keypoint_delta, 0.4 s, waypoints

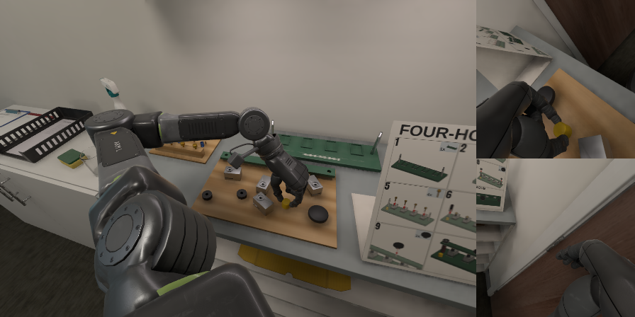R 449 180 -259, 0 100 0, 88 0 47, 96, tips 15 -12 123, 21 106 124, 4 106 125, -13 107 122, -28 104 102. L 93 450 336, 0 100 0, -82 0 57, 7, tips 15 -31 124, 16 -62 125, 6 -44 67, -10 -40 59, -21 -39 54. Base. Head 62 39. Camera 492, -5 66 75, 100 7 0

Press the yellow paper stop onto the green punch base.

R500500500 L501470567505500495494500503t501488497i501513496m500500496r500499498l500499497 B500500500 E499500
